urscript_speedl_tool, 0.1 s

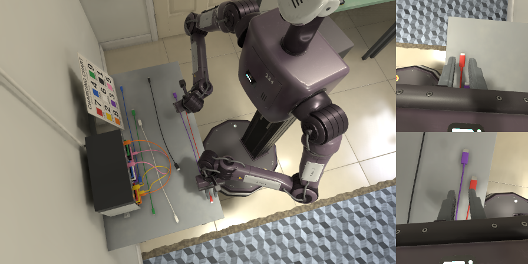R -34 1170 605, -25 87 43, 87 0 50, 21. L 102 1204 185, 13 87 -48, -97 0 -26, 21. Base. Camera 1255, 3 93 37, 100 -4 0

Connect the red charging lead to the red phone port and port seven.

speedl(in_tool([0.014, 0.060, 0.116, -0.28, -0.08, 0.55]), a=5) # right
rq_move(206) # right
speedl(in_tool([0.000, 0.000, 0.000, 0.00, 0.00, 0.00]), a=5) # left
rq_move(206) # left
set_base([0.000, 0.000, 0.00])
